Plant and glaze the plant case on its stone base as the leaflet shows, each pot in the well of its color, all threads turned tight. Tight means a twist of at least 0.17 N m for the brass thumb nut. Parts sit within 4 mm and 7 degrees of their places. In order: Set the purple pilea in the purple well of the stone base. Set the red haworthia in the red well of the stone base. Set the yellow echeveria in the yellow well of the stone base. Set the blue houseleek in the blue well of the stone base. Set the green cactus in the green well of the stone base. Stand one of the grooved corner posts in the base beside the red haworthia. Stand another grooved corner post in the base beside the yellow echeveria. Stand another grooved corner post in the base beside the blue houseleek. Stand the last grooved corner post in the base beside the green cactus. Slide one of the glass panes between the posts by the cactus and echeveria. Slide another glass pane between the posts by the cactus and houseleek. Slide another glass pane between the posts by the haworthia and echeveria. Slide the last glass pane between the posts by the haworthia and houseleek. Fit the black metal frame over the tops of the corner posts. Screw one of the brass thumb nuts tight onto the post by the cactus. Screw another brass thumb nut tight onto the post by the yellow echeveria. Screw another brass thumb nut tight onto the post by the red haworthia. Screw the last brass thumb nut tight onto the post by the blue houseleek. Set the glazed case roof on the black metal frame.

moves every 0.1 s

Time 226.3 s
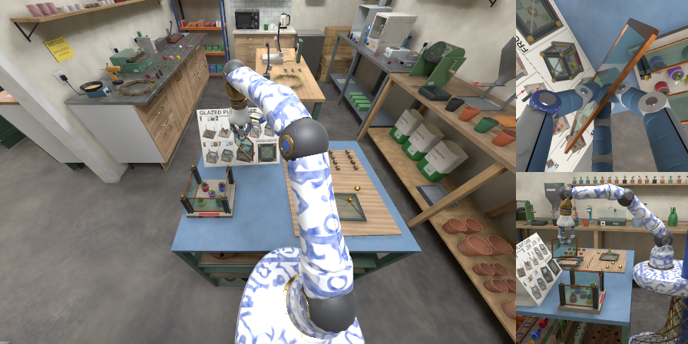C549 R483612394500599510421506439000t500490647i506504645m495504645e522557317 E500549

R461498485498468498500
R460498485498468498500
R458499484498469498500
R457499484498470498500
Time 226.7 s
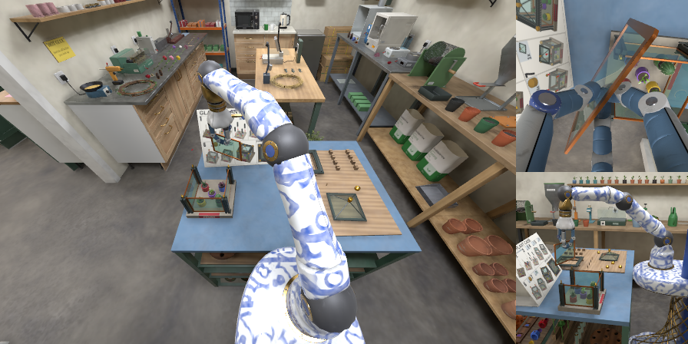C549 R463611386499600507464506407000t500490647i506504645m495504645e513562319 E500549

R459499484499472498500
R465502487499478499500
R474505489499485500500
R485509494499491500500
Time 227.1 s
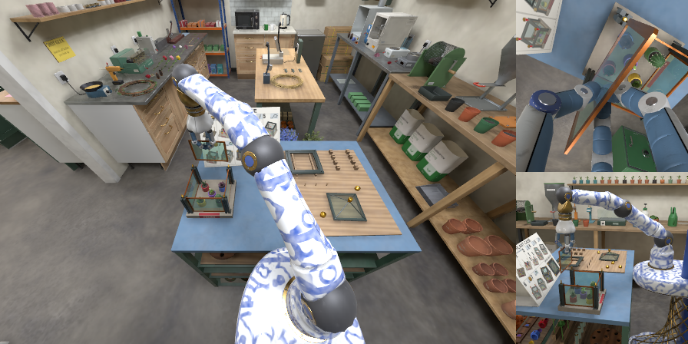C549 R449612381500600505495505400000t500490647i506504645m495504645e502569319 E500549

R494510498500495500500
R499506500
hold
hold
